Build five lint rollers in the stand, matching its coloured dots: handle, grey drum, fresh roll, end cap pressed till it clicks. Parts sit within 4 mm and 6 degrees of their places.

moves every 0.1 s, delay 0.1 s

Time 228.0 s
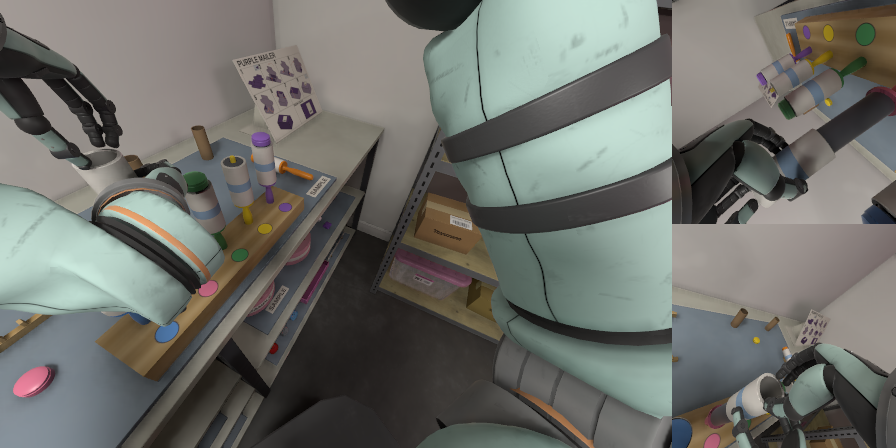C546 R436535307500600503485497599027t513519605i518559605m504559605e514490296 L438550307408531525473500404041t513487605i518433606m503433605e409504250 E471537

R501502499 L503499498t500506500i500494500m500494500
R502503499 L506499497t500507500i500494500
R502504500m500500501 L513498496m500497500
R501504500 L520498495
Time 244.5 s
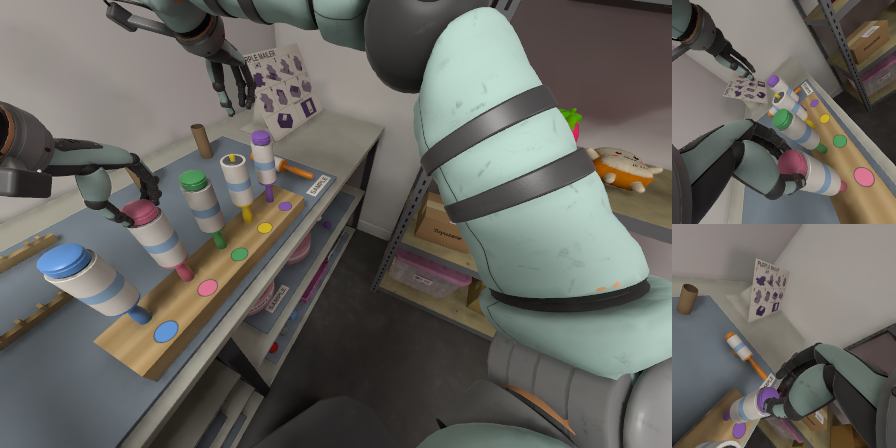C546 R457542364502600503534497594027t512519605i518559605m504559605e518502310 L437557307500600498484498401030t514482604i518440605m503439605e384521229 E471537

L502494498i499514496
hold
Lt501478494i499515496
Lt502475492i499517495m501509497
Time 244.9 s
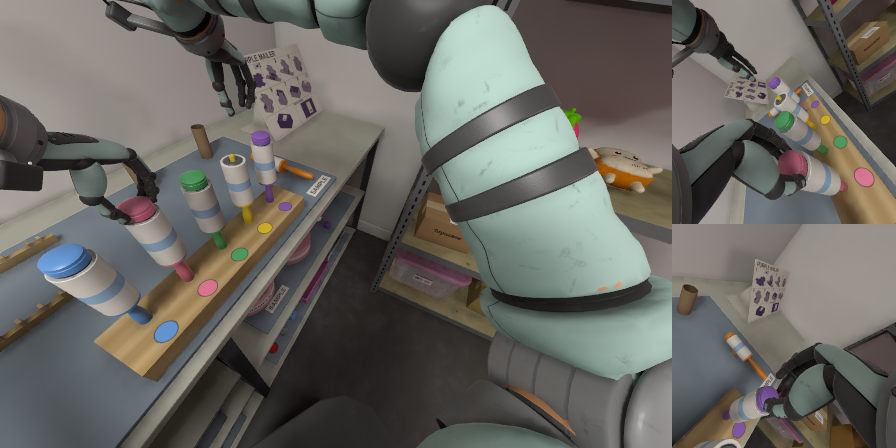C546 R457542364502600503534497594027t512519605i518559605m504559605e518502310 L437555307500600498484498401030t514482604i518440605m503440605e384520230 E471537

Lt502472491i499519494
hold
hold
Lm500510497
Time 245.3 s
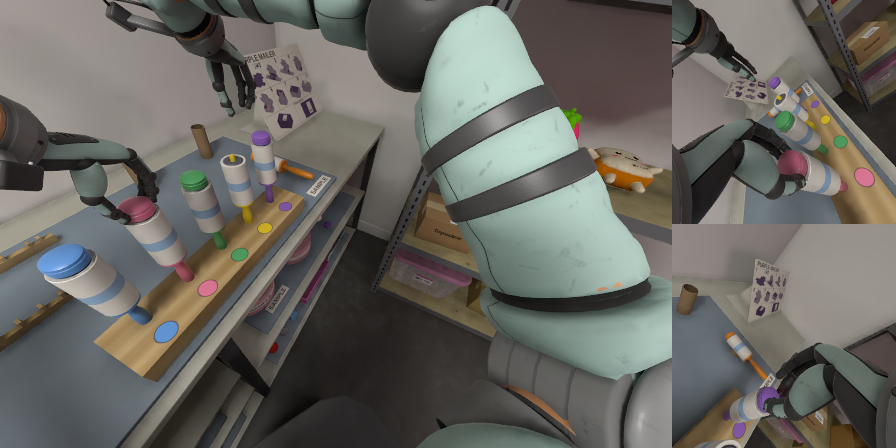C546 R457542364502600503534497594027t512519605i518559605m504559605e518502310 L437556307500600498484498401029t514482604i517440605m503440605e384520229 E471537

hold
hold
Lt502474492i500518495m501509498
hold
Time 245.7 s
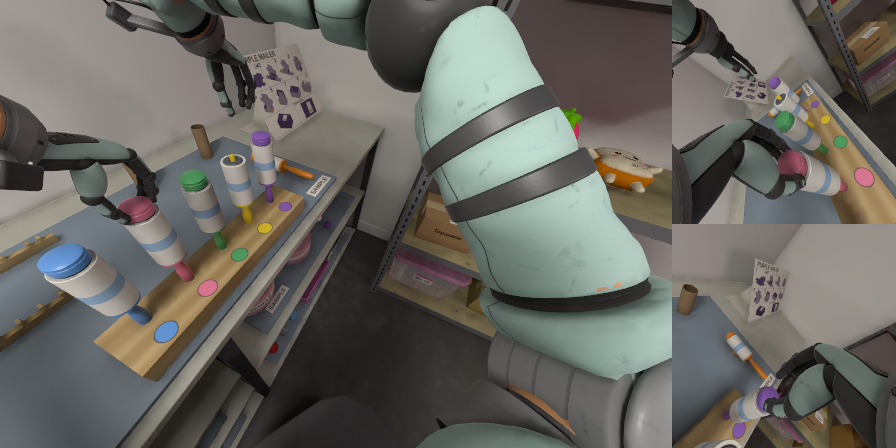C546 R457542364502600503534497594027t512519605i518559605m504559605e518502310 L437556307500600498484498401029t514482604i517440605m502440605e384520229 E471537

hold
Lt502476492i499516495m501508497
Lt502477493i499515496
Lt502478494
